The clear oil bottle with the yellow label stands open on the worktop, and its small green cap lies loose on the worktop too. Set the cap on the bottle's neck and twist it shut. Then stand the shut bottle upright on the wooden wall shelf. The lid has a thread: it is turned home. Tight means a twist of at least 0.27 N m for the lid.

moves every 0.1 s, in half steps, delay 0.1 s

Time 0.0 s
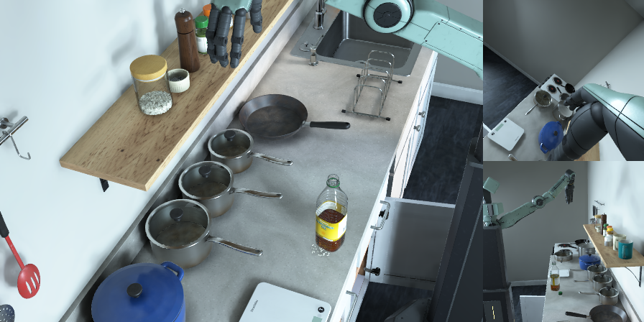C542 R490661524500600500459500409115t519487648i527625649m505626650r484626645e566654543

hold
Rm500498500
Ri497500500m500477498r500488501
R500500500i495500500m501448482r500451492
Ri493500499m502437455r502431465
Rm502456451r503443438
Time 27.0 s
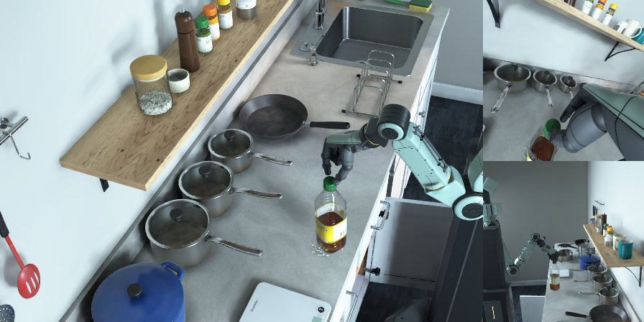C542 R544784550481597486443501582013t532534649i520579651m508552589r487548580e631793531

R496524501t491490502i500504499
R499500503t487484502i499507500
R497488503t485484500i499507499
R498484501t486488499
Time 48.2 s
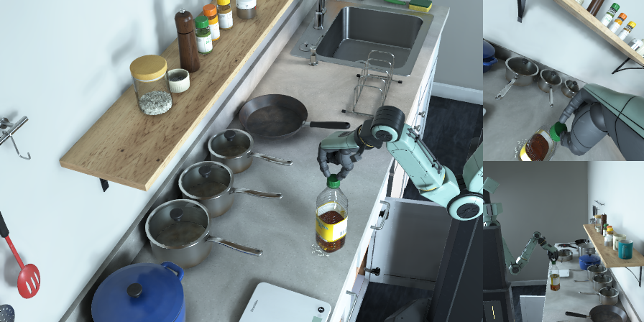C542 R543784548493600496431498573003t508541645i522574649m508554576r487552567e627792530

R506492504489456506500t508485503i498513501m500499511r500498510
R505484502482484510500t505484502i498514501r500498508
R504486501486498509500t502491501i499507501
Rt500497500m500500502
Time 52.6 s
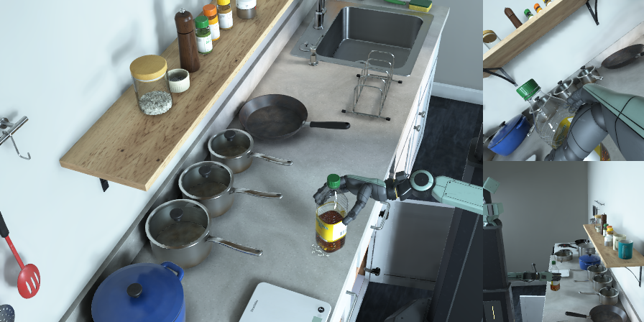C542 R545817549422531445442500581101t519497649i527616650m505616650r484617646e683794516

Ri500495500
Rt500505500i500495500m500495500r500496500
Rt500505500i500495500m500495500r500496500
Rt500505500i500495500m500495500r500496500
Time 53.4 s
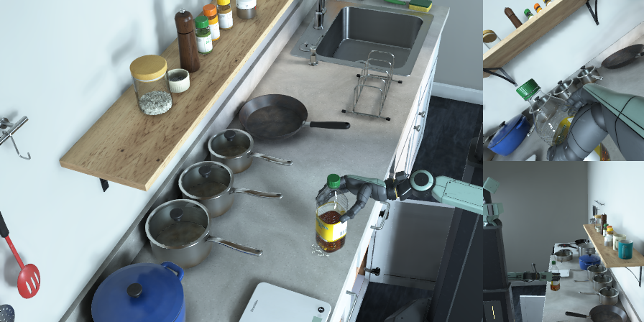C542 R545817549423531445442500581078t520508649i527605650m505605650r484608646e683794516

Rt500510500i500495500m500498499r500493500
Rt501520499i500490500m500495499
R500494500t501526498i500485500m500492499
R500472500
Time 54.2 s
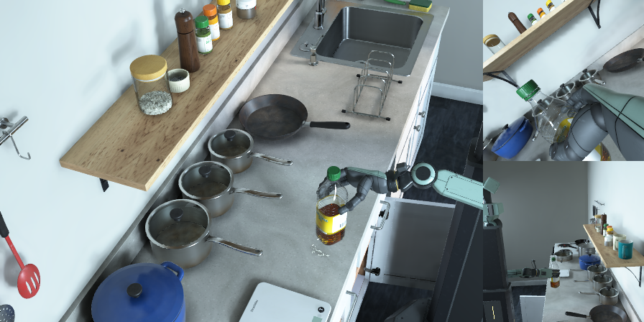C542 R544806549422531445443500582068t518514649i527600650m505601650r484601645e683793516

R473408484501508502500
R465420478500508500500
R462426475498510501500
R459430474499510503500
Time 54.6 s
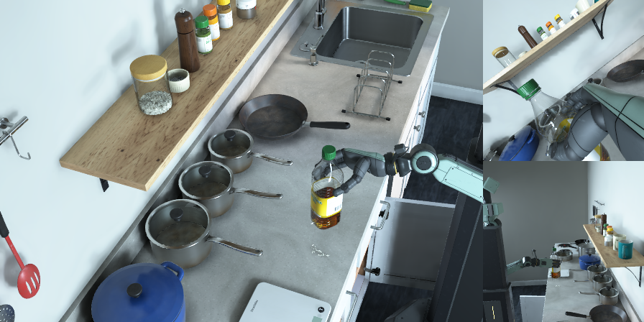C542 R540788546420531449446500584067t519514649i527600650m505601650r484600646e680795521

R456428471501512502500
R451426468500514500500
R446422466500514500500
R443416464501516502500
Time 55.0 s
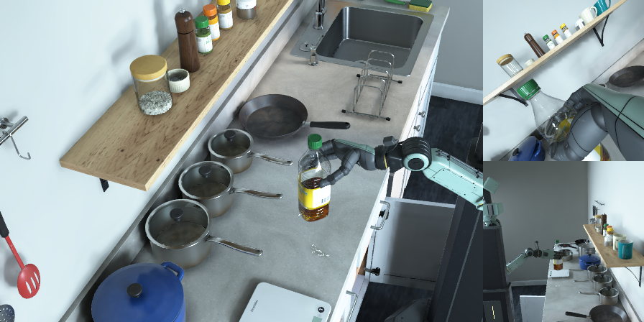C542 R529771540415531457455500589067t519514649i527600650m505601650r484600646e668797528

R441414463501516502500
R440414461500516500500
R440414461500516500500
R442412461500516500500
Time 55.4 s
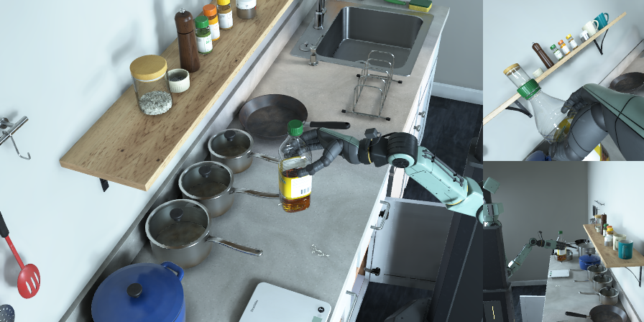C542 R515753532410531468466500594067t519514649i527600650m505601650r484600646e643796527

R440412461500514500500
R440412461501516502500
R440414461501516502500
R442414461500516500500
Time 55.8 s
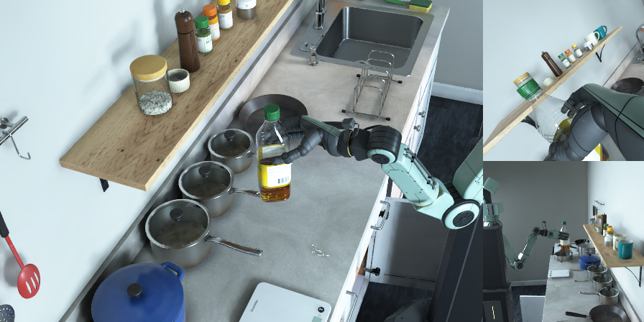C542 R502734524407531480479500598067t519514649i527600650m505601650r484600646e616787518

R459436472500512500500
R483468487
Rt503524497i500486499m501493499r500496499
hold
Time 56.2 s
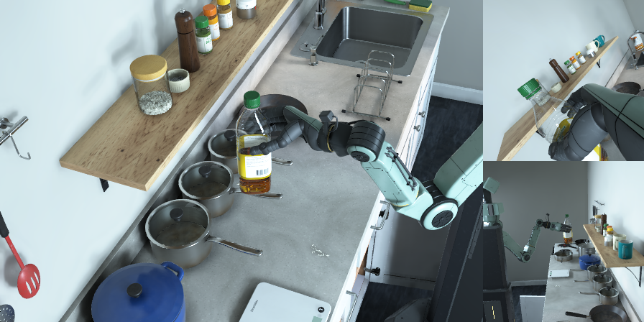C542 R492721518406531488487500599067t519514649i527600650m505601650r484600646e600777510

hold
hold
hold
R502498499
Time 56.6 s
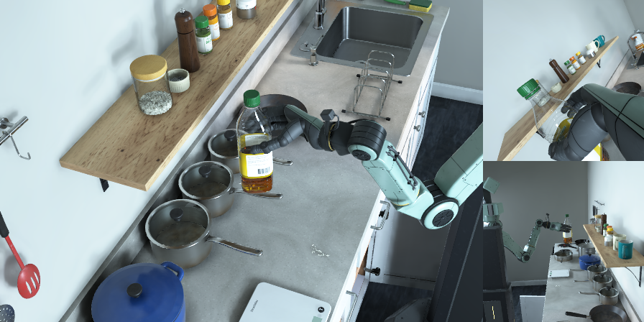C542 R492721518406531488487500599067t520514649i527600650m505600650r484599645e601777510

hold
hold
hold
hold
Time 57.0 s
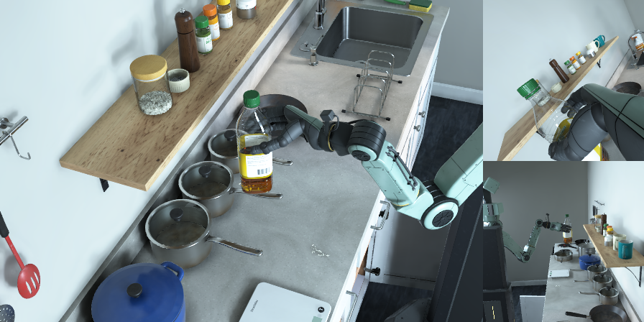C542 R492721518406531488487500599067t520514649i527600650m505600650r484599645e601777510

hold
hold
hold
R478458491500506500500
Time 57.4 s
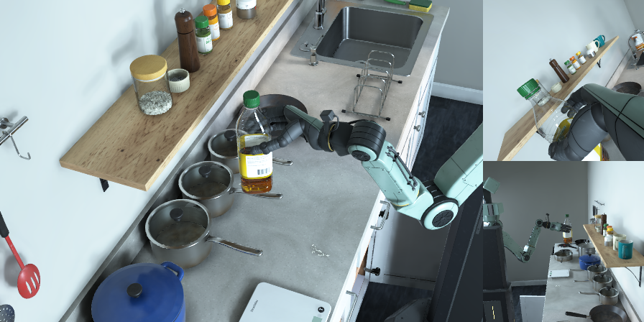C542 R492721518406531487487500599067t520514649i527600650m505600650r484599645e601777510

R454420482500510500500
R441406476500510500500
R441410476502510499500
R444406479500510500500
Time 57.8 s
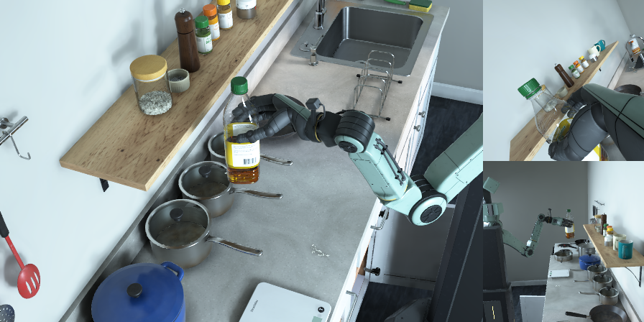C542 R484708515405531493492500600067t520514649i527600650m505600650r483599645e589765505

R447404480501510502500
R440412485501510502500
R430422488501510502500
R421444497500508500500
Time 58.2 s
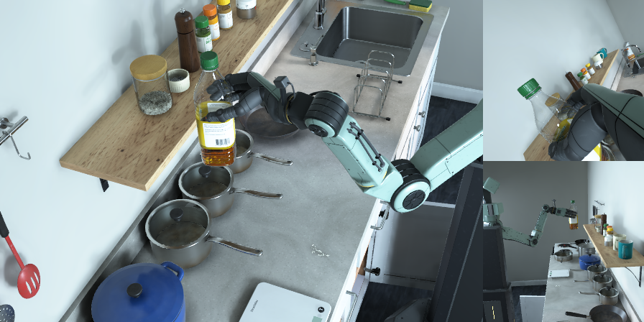C542 R470688511405531501501499600067t520514649i527600650m505600650r483599645e575744498

R416464507500506500500
R419480515501504502500
R424490519t501524497r501496500
R429500522499502503500
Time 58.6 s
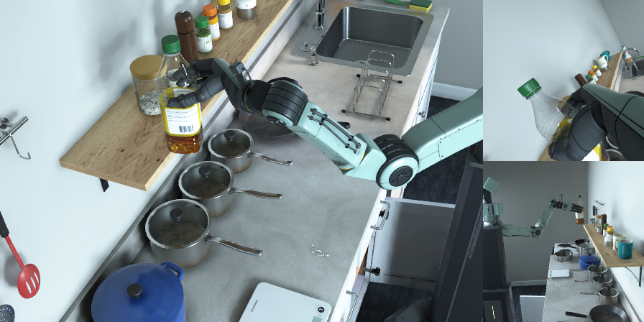C542 R452680512405531506506499600067t520514649i527600650m505600650r483599645e566724498

R437502519
R446502514500500500500
R450504515
R455506515500500500500
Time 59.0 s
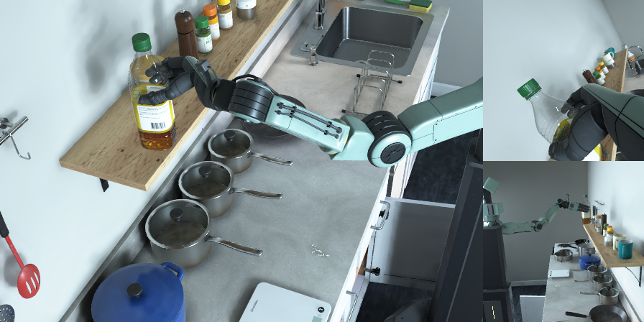C542 R437680516405531507507499600067t519514649i527600650m505600650r484599645e562711501

R462518513
R474528511
R487530506
R496520501
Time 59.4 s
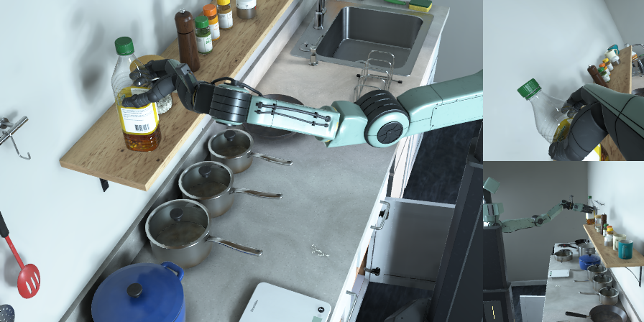C542 R428684519405531508508499600067t519514649i527600650m505600650r484599645e560700504

R502514499
R504508501
hold
hold
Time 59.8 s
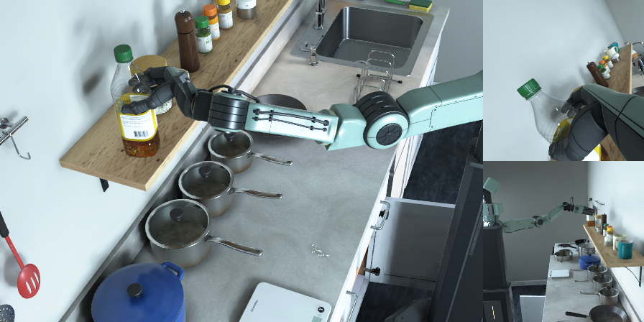C542 R427688519405530507507499600067t519514649i527600650m505600650r484599645e560702504

hold
R502500499500502500500
hold
hold
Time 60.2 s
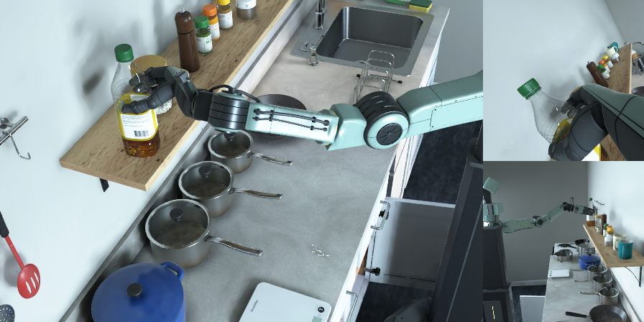C542 R427688519405530508508499600067t520514649i527600650m505600650r484599645e560701504

R504502499t501517498i500490499m500495499r500497500
R504502499t500505500i500497500m500499500r500499500
Rt499500500i500501500m500501500r500501500
R504502499t499500500
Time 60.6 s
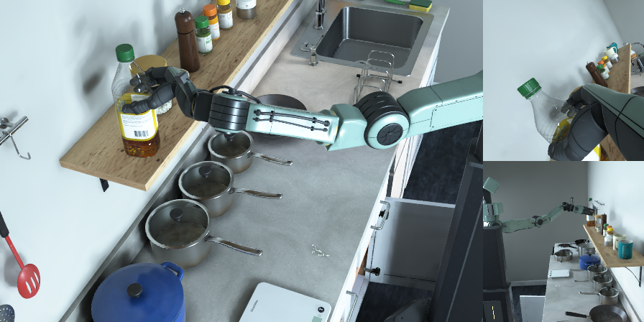C542 R428688519405530508508499600068t520513649i527600650m505601650r484599645e560702504

Rt499500500m500501500r500501500
R504500499i500501500r500501500
Rt499499500i500503500m500503500r500503500
R506500500t499494500i500507500m500507500r500508500
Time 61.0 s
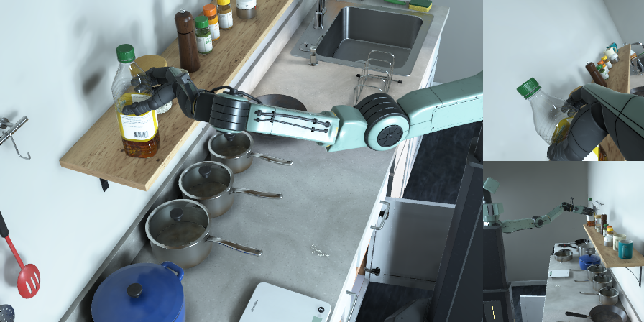C542 R428688519405530508508499600073t520510649i527603650m505603650r484601645e560703504

R519500500t499489500i500510500m500511500r500510500
R533498497t500488500i500510500m500511500r500511500
R547500495t500490500i500508500m500509500r500509500
R555498494t500495500i500504500m500503500
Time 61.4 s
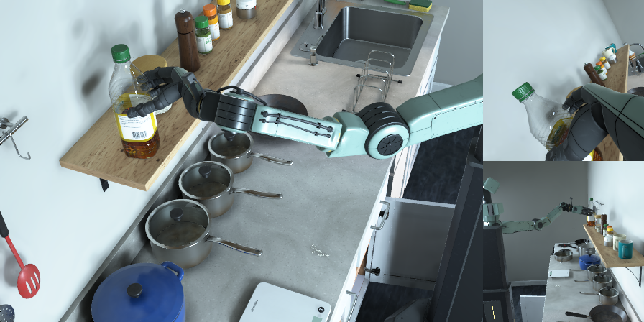C542 R432688519405531508508499600095t519500649i527614650m505614650r484612645e561710503

R559500495i500501500
R566500495
R576500493
R585498494
